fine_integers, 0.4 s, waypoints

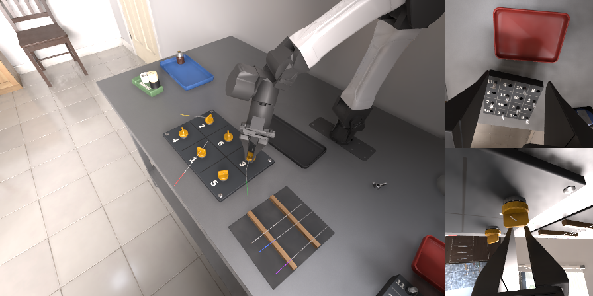R 367 -399 40, 55 33 -77, -57 82 -6, 15. L 259 49 138, 2 -4 -100, 4 100 -4, 75. Camera 646 -159 496, -40 -52 -75, -78 62 -1
36726,-39914,4000,-7597,23357,1953,1500,25911,4855,13822,679,31176,-556,7500

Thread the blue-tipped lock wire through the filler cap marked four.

38113,-37973,6315,-5285,24092,1152,1500,25913,4857,13822,683,31188,-539,7500
